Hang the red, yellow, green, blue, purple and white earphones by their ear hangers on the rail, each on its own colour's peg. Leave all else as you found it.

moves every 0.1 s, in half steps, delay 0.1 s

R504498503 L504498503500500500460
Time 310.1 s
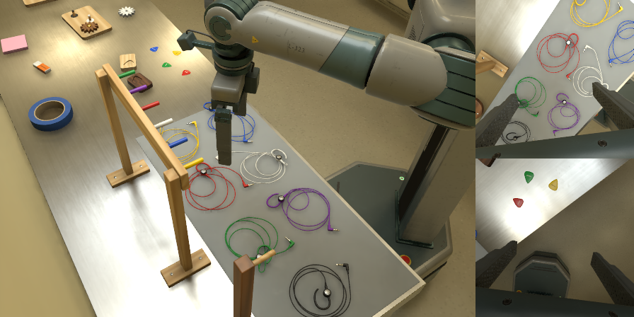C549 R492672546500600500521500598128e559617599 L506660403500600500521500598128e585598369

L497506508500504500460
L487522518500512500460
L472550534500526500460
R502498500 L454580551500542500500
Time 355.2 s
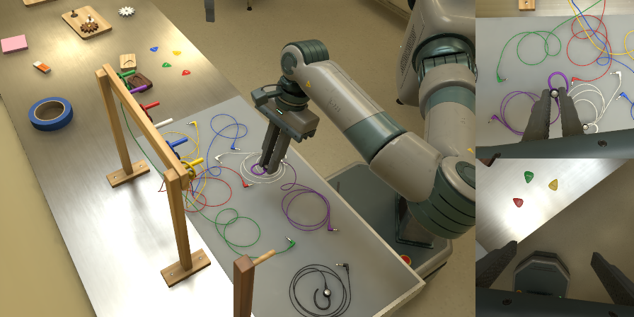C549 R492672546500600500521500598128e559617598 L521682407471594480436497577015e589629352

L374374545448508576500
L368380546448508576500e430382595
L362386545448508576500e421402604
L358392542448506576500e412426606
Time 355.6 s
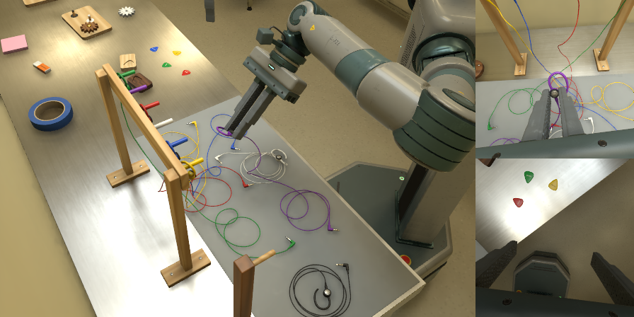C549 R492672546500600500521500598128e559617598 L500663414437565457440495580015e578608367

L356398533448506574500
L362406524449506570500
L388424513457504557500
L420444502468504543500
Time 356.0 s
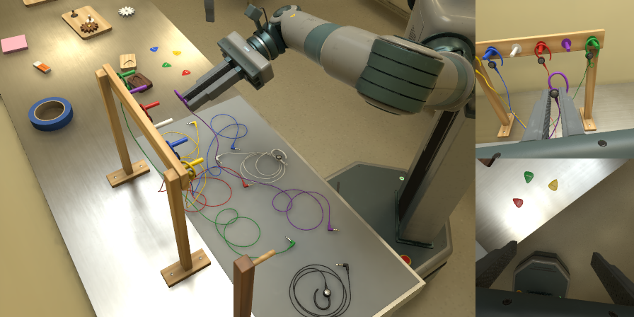C549 R492672546500600500521500598128e559617598 L477648418419524446444496583015e565600382

L456466496
hold
L496492497497500506500
hold
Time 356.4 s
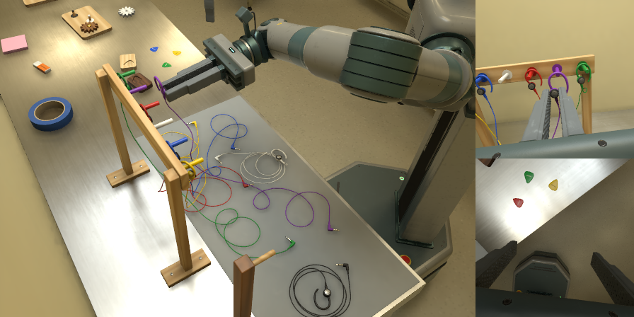C549 R492672546500600500521500598128e559617598 L472644417416511446446497584015e562600385

hold
hold
hold
hold
L489496492
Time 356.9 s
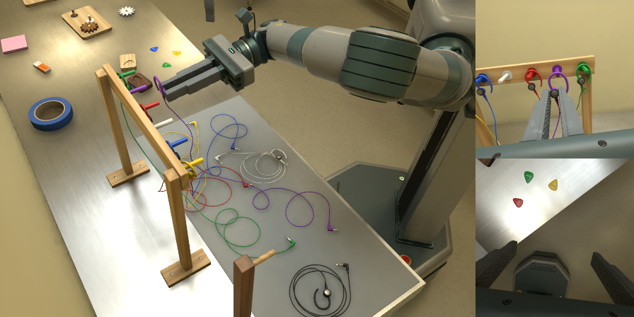C549 R492672546500600500521500598128e559617598 L471644417417511446445497584015e562600385

L475496483
L462498475
L458498472
L460500473
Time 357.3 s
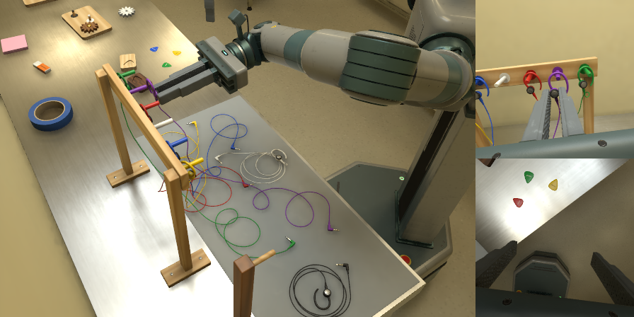C549 R492672546500600500521500598128e559617598 L467644415417511446445497583015e562601384

L464500475
L471502481
L478504486
L487504494
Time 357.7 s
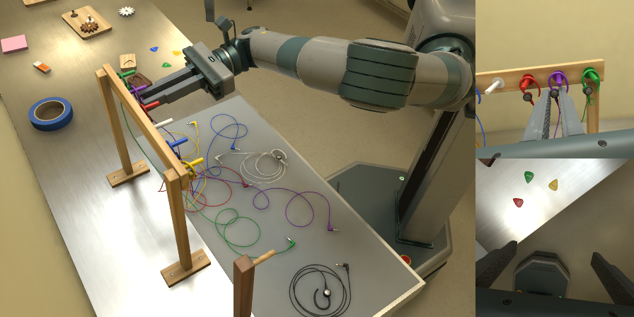C549 R492672546500600500521500598128e559617598 L460645410417511446445497584015e562604383

L496502497500500500518
hold
hold
hold
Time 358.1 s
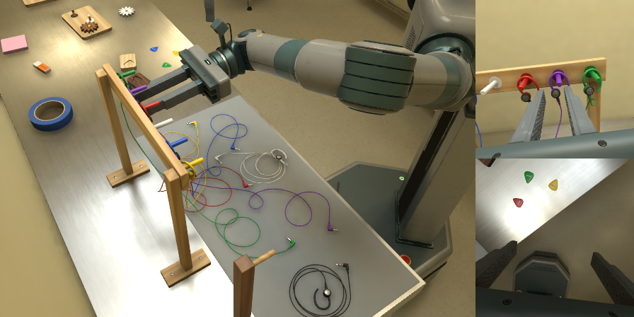C549 R492672546500600500521500598128e559617598 L460645410417511446445497584033e561604382

hold
L502498502
hold
hold
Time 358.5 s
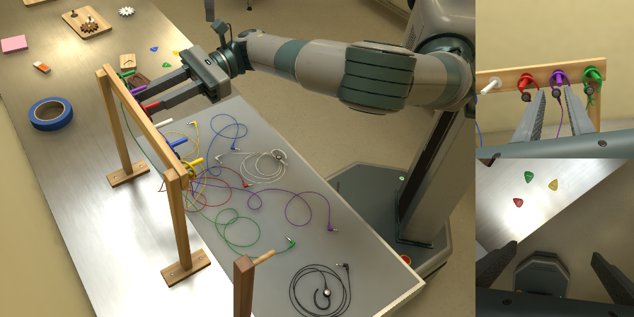C549 R492672546500600500521500598128e559617598 L460646410417511446445497584033e561604382

hold
hold
L517506509
L533520520498500498500
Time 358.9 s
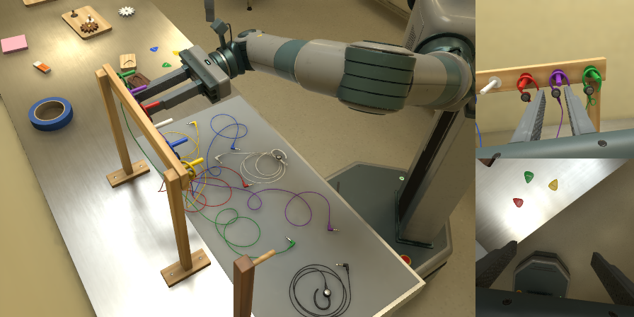C549 R492672546500600500521500598128e559617598 L460646410417511446445497584033e561604382

L561538535494502487500
L583552545491504470500
L603558549485510447500
L615558549480514427515
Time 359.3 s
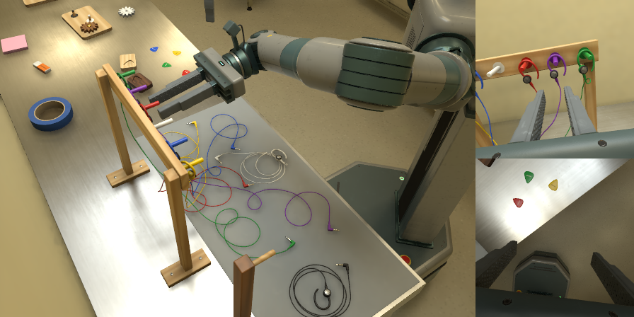C549 R492672546500600500521500598128e559617598 L471653416417520447447507585033e562602384

L622558546479522415500
L626556543478528409500
L629556539480536405500
L631556538484542406500
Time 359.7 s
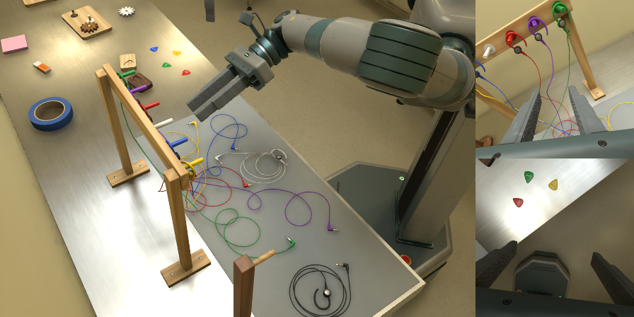C549 R492672546500600500521500598128e559617598 L490663423428551454471538588048e570595382

L632556536488548408500e552496460
L632556534491554411500e543512455
L631560531497560414500e535530449
L627564531501564417500e524544445
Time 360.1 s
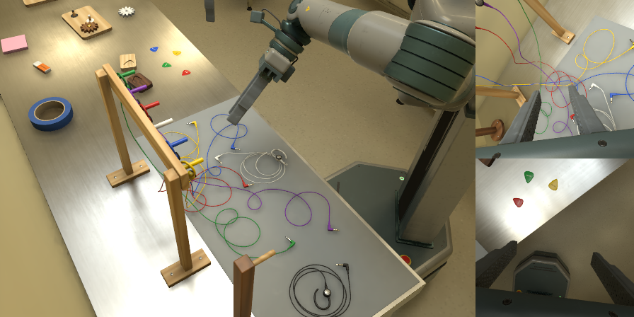C549 R492672546500600500521500598128e559617598 L510672428449579467518547586048e579595376

L623572528506568420500
L615580527512570423500
L602592522519572428500
L582596517521570437500
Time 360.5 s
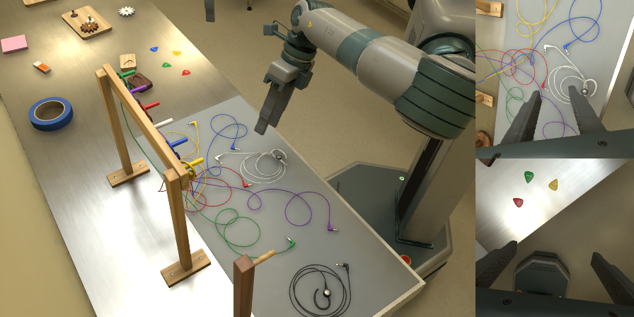C549 R492672546500600500521500598128e559617598 L529685432478596485565526572048e581605367

L557586512521558451500
L533566508518542465500
L517538505512524480500
hold
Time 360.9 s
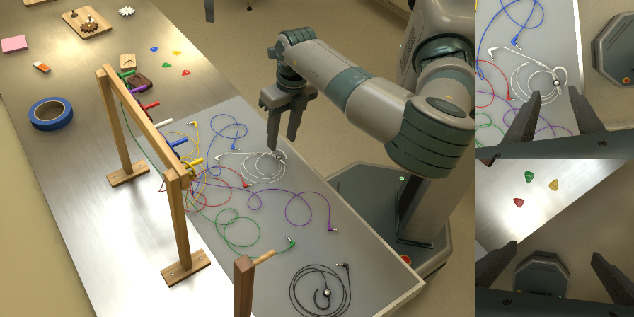C549 R492672546500600500521500598128e559617598 L535697433499600499585501552048e579616361

hold
hold
hold
hold
L500518500500500500480
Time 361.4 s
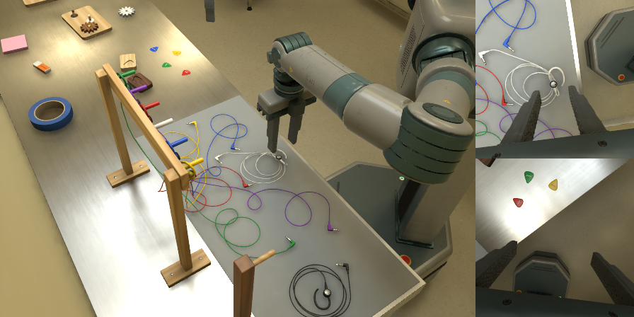C549 R492672546500600500521500598128e559617598 L536698433500600500586500551048e579617361

L498540500
L498558500e479522502
L500564500e477526502
L502554502e479522502
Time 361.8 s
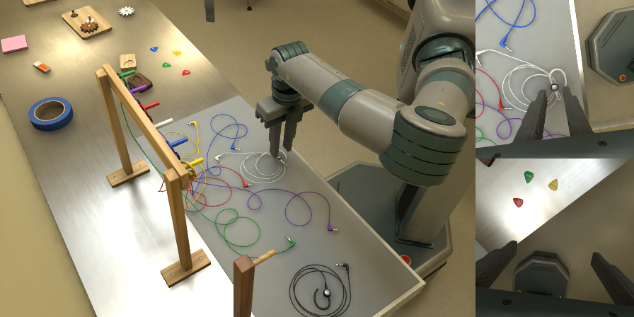C549 R492672546500600500521500598128e559617598 L535706433501600500586499551028e577620361

L502538502e486516501
L502520502
hold
hold
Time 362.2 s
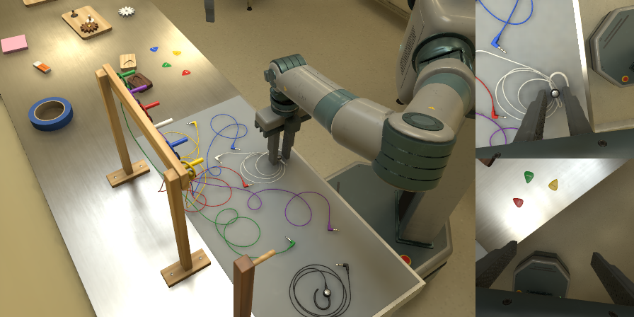C549 R492672546500600500521500598128e559617598 L535711433501600500586499551028e575622361

hold
L502498500500500500484
hold
hold
hold
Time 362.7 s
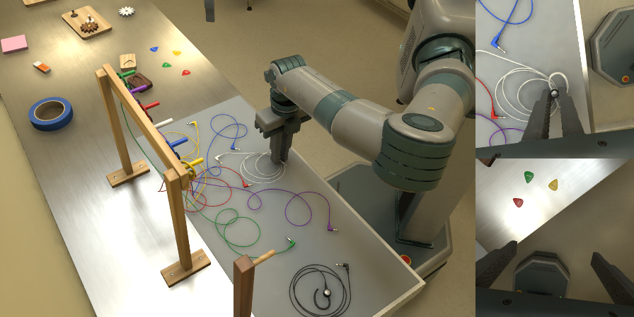C549 R492672546500600500521500598128e559617598 L535711433501600500586499551015e575622361

L504498503
L504498503500500500496
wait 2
L502480500
L498458498498498502500
L491424492495490507500
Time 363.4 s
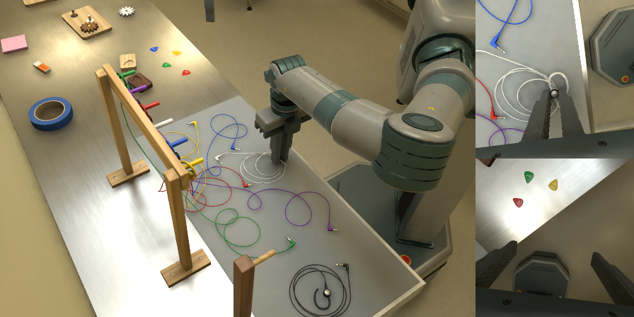C549 R492672546500600500521500598128e559617598 L535710433501600500586499551015e576621361

L482396487491480517500
L472380477484464532500e533446506
L463374469480448545500e534438512
L454378459480434557500
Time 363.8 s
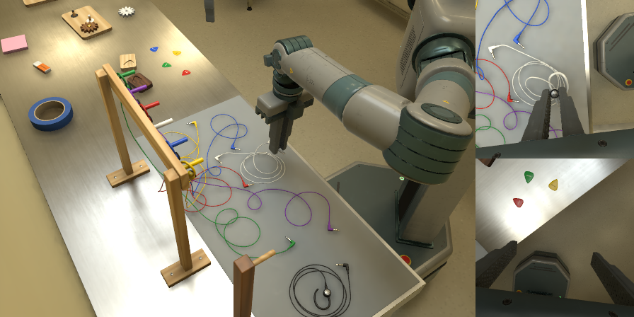C549 R492672546500600500521500598128e559617598 L532694430490599494578511561015e581614361

L445382454482428566500
L438386448487428573500
L433390445492430578500e524454516
L429396443498434581500e515472509
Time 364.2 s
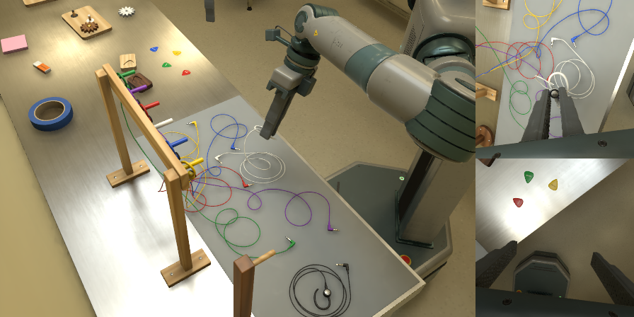C549 R492672546500600500521500598128e559617598 L522676422462589476540540583015e587604364

L425400440503438586500
L422406437509444589500
L418408435512450592500
L415414432516456594500
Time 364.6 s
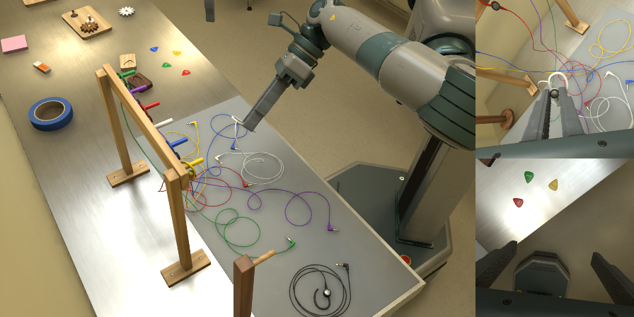C549 R492672546500600500521500598128e559617598 L510660412437566459489545589015e589603364

L413420432520462595500
L411430431522470595500e472568475
L414440434522476591500
L429456445519484576500
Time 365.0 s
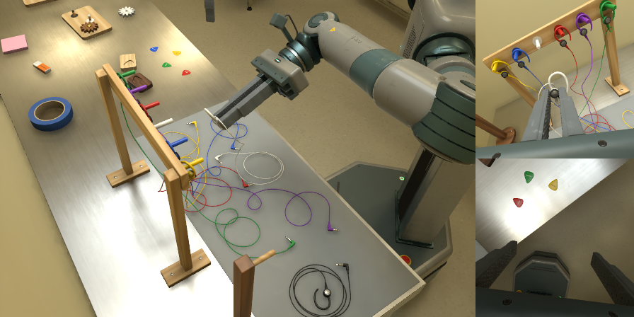C549 R492672546500600500521500598128e559617598 L495648401421533449453520586015e585612360

L448472460512492557500
L471484479506496534500
L487492492
L498496498501500506500
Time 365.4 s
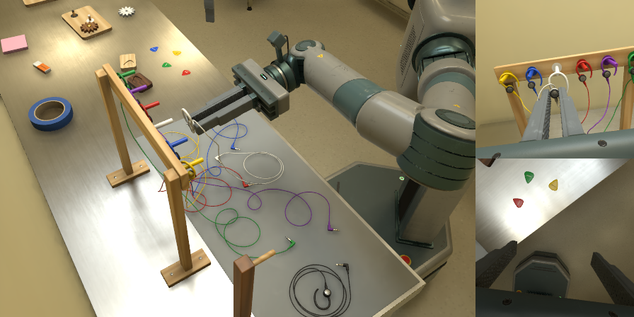C549 R492672546500600500521500598128e559617599 L487644394417512446445498584015e583618358

hold
hold
hold
hold
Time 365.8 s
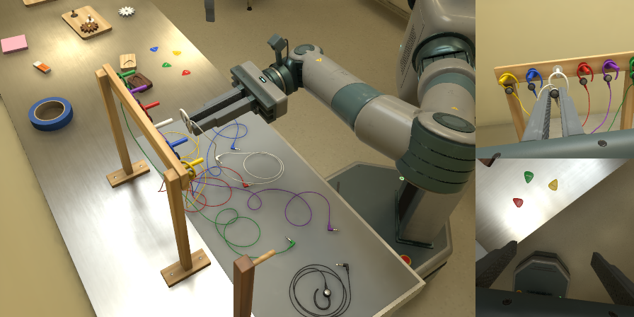C549 R492672546500600500521500598128e559617598 L486644394417511446445497584015e583619358

hold
L490496498502500502500
L477496494
L464496484504500503500
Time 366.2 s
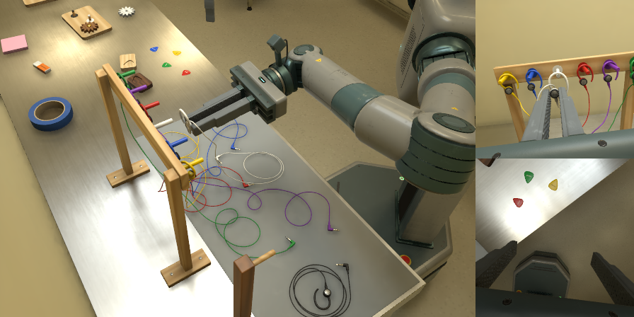C549 R492672546500600500521500598128e559617598 L485644394417511446445496584015e583619358

L459498479
L458498474
L462500475500500500500
L469502480
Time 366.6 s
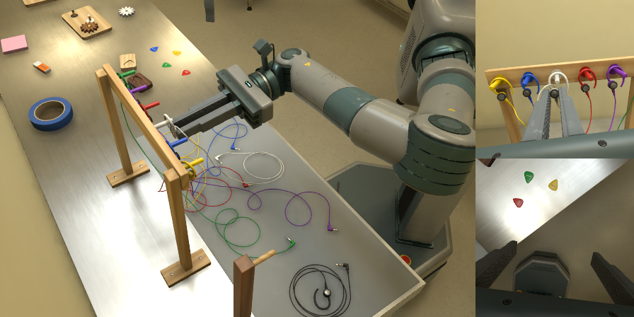C549 R492672546500600500521500598128e559617598 L478644390417511446445495583015e582620358

L478504486
L489504494
L496502497500500500518
hold
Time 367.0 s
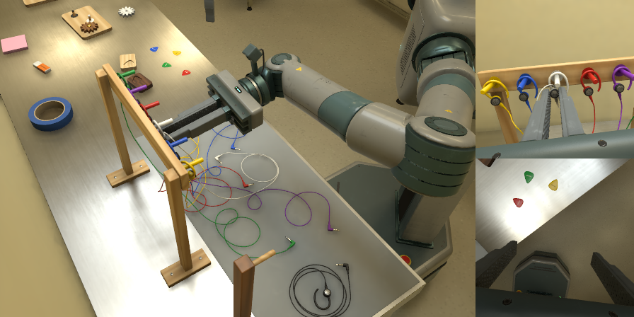C549 R492672546500600500521500598128e559617599 L475645388417511446445495583024e582621358

hold
hold
hold
hold
